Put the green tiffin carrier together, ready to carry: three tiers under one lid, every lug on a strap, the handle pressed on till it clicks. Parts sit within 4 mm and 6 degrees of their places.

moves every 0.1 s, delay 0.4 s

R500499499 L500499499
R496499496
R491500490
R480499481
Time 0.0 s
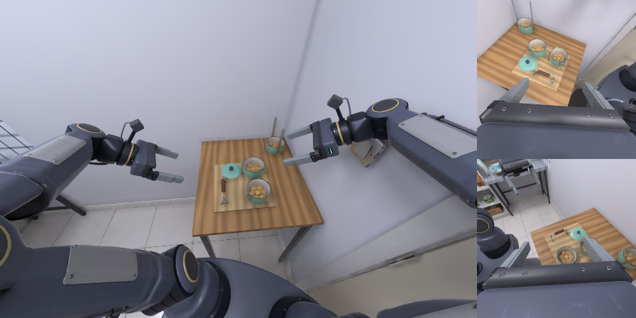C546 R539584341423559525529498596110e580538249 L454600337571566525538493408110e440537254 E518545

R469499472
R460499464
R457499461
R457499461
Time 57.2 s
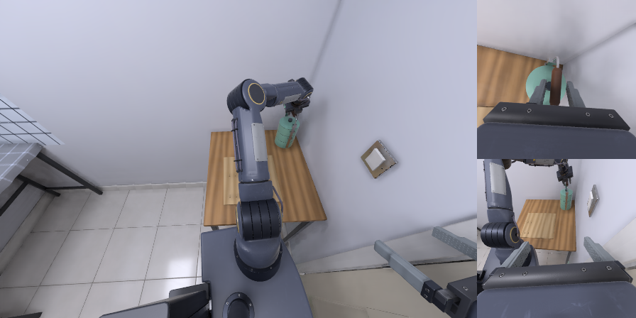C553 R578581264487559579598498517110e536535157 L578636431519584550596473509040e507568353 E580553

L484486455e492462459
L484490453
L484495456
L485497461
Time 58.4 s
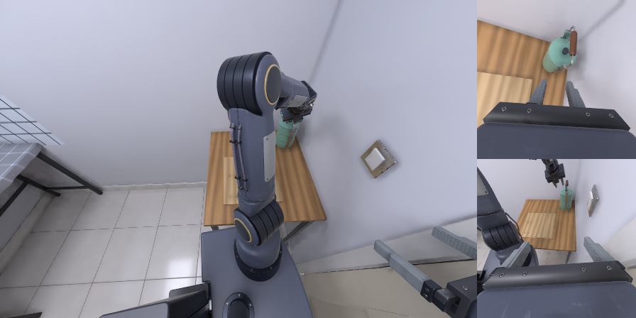C553 R578581265487559580598498517110e536535158 L565623398519584550596473509040e506538317 E580553

hold
hold
hold
hold
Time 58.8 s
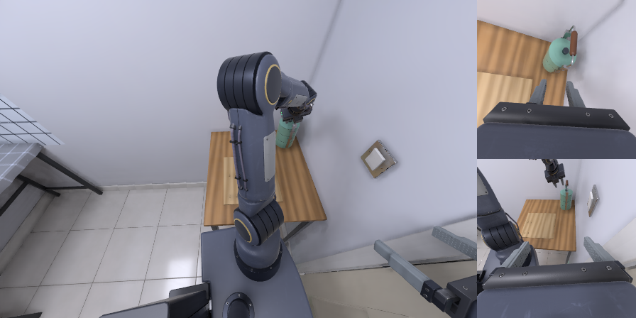C553 R578581264487559580598498517110e536535158 L565623398519584550596473509040e506538317 E580553

hold
hold
hold
hold
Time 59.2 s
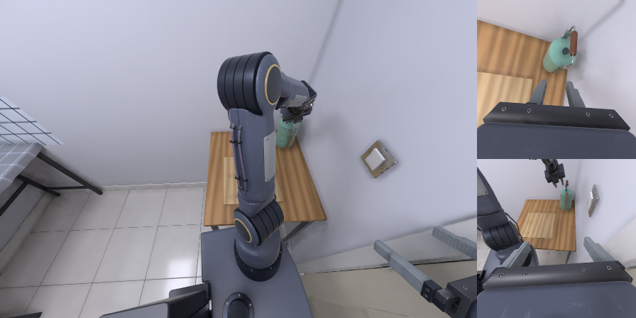C553 R578581264487559580598498517110e536535158 L565623398519584550596473509040e506538317 E580553

done
